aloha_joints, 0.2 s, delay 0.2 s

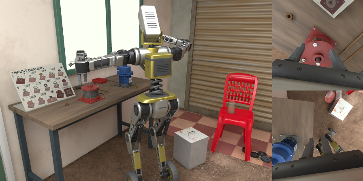R joints 101 55 -81 105 -79 105 94, 419 -250 262, 0 0 -100, -67 -75 0, 24. L joints 114 106 -109 118 -94 97 -116, 278 471 148, 0 0 -100, 78 -62 0, 73. Torso joints 400. Base. Camera -1360 750 591, 87 -39 -31, -41 -91 0
[1.990, 1.843, -1.894, 2.051, -1.633, 1.699, -2.023, 0.66, 1.755, 0.962, -1.412, 1.832, -1.384, 1.840, 1.633, 0.22, 0.400, 0.000, 0.000, 0.000]

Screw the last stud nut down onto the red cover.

[1.972, 1.556, -1.862, 2.015, -1.518, 1.672, -1.336, 0.79, 1.755, 0.962, -1.412, 1.832, -1.384, 1.840, 1.632, 0.22, 0.400, 0.000, 0.000, 0.000]
